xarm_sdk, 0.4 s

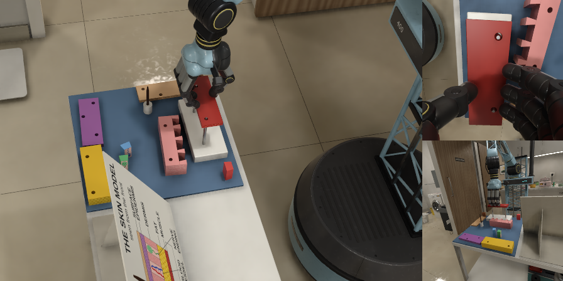R 708 -8 980, 2 0 -100, 100 1 2, 29, tips 0 -32 175, 30 21 178, 0 21 178, -30 21 178. Camera 1026 1064 2237, -19 -58 -79, -97 22 7
arm.set_servo_cartesian([708.2, -8.4, 980.1, 178.8, 0.2, 90.8])
arm.set_gripper_position(162)
arm.move_thumb(0.0, -31.7, 175.3)
arm.move_index(30.3, 20.5, 178.1)
arm.move_middle(0.0, 20.6, 178.2)
arm.move_ring(-30.3, 20.7, 178.1)

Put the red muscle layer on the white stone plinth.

arm.set_servo_cartesian([707.9, -8.8, 933.2, 178.8, 0.2, 90.8])
arm.set_gripper_position(78)
arm.move_thumb(0.0, -15.1, 170.1)
arm.move_index(30.3, 11.5, 175.0)
arm.move_middle(0.0, 11.6, 175.2)
arm.move_ring(-30.3, 11.8, 175.0)
